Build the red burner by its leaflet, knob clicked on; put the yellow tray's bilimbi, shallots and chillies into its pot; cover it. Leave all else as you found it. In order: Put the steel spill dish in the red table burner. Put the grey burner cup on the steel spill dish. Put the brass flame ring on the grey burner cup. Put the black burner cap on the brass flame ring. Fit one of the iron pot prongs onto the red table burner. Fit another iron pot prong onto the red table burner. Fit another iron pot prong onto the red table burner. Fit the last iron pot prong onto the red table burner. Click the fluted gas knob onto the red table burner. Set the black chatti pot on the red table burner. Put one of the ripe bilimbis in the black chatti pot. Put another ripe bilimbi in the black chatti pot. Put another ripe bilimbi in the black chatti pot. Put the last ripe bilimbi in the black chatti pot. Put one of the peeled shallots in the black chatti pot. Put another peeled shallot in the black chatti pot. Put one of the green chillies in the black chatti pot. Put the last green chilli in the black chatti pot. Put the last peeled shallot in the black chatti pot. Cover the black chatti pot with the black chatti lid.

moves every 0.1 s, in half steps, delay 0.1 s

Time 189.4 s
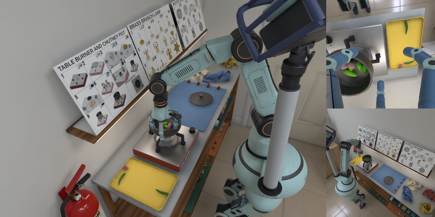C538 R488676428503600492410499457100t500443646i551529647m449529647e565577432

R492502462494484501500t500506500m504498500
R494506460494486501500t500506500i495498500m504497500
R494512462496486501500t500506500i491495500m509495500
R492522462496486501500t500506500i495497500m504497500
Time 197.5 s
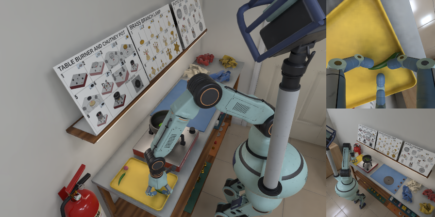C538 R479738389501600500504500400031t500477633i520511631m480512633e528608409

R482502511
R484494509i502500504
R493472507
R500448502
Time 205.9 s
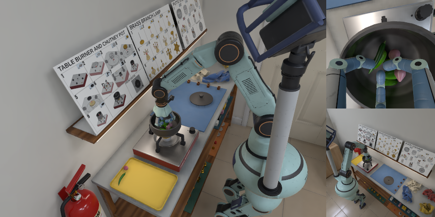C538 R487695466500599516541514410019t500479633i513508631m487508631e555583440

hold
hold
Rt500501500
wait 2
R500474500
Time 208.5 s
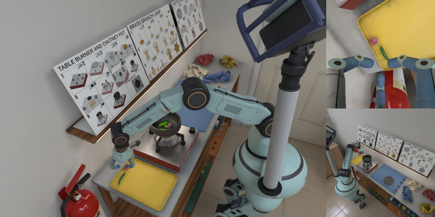C538 R434716413485598510513512402030t500477633i520512632m480511632e521617419

R481528482
R491512492498500502500
hold
hold
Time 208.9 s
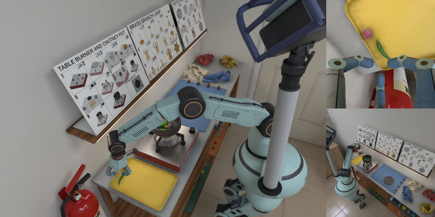C538 R429723407484598509510510401031t500476633i520512632m480511632e517626416

hold
hold
R496516499497496495500t500501500
R492530500496492489500i499499500m501500500
R491536502493490484500
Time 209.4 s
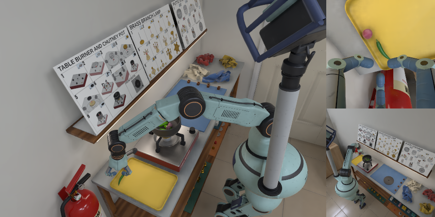C538 R429723407484598508511510401031t500476633i520512632m480511632e517627417

R492530500491492482500
R494532501491494484500
R496536499492496488500
R500536500495498493500
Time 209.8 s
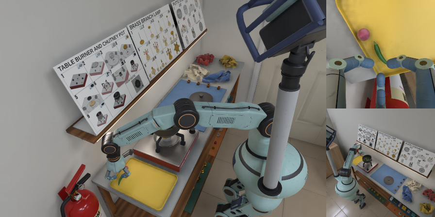C538 R428731407495600502518503402029t500477633i519511632m481511632e512643418

R502532500
R507522497500500500500
R511514496
R513506495
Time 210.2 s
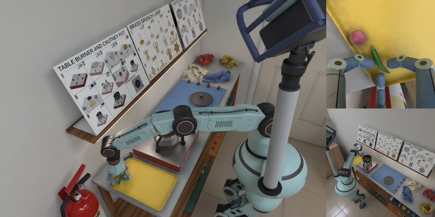C538 R428738407500600500519500402029t500477633i519511632m481511632e511650418

R514502493
R516500491
R516500493
R509498496
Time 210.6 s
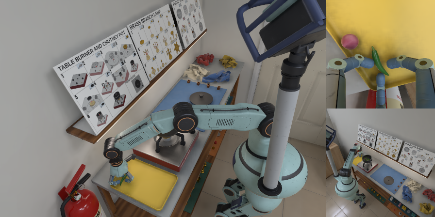C538 R431739406500600500519500402029t500477633i519511632m481511632e512645417

hold
hold
hold
R498504502
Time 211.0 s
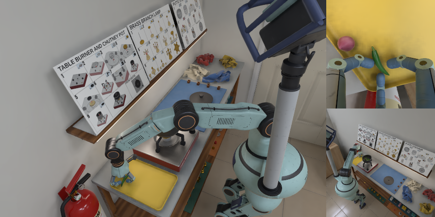C538 R433739405500600500519500402029t500477633i519511632m481511632e512643417

R498508502
R498510502
R497508504
hold
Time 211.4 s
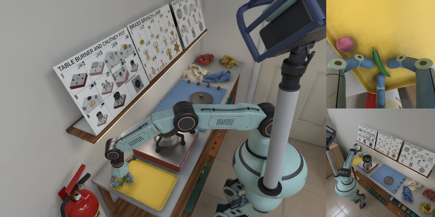C538 R432740405500600500519500402028t500477632i519511632m481511632e512644417

Ri501500500
Rt500504500i496498500m504498500
hold
Rt500504500m504497500
Rt500504500i496498500m504497500
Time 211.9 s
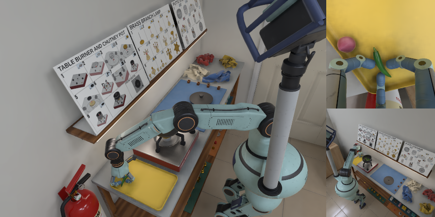C538 R432740406500600500519500402023t500481632i517510632m483510632e511645417

Ri496498500
Rt500503500i500500501m504498500
R500504500t500500499i498499499m502499499
Rt500502498i496497497m504498497
Rt500503497i493496495m506497495
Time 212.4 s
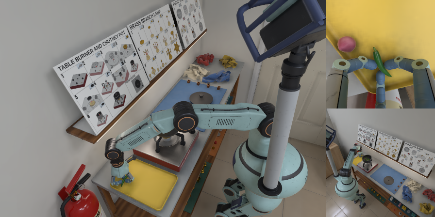C538 R432740406500600500519500402017t500484632i515509633m487508633e511645417

hold
Rt500504498i493496496m506497497
Rt500503499i494497497m505498498
Rt500504499i493496497
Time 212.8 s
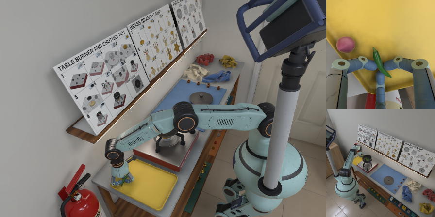C538 R432741406500600500519500402015t500484631i514508631m487507631e511645417

R500496500
R500474500502500502500m506498497
R502448500503500507500t500502499m505499498
R509430506508500512500t500501499i495497497m503499499
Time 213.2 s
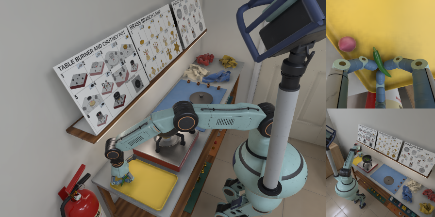C538 R432738406499600500519500402014t500485632i514508632m488507631e512643417

R519422516509500514500
R534416532508500510500t500502499i494497496m504499498
R548420547506500501500i495497496m504500498
R551422551501500494500i494497496
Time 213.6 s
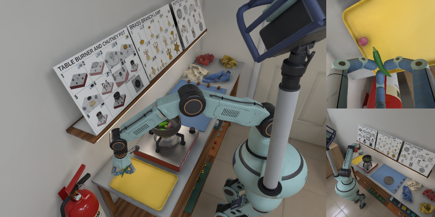C538 R435724408491599505519507402015t500484632i514508632m488506632e519621419

R552420554498500487500i494496495m505499497
R552420554499500485500t500503498i493496495
R554420554498500487500m506498497
R554422554500500488500i492496495
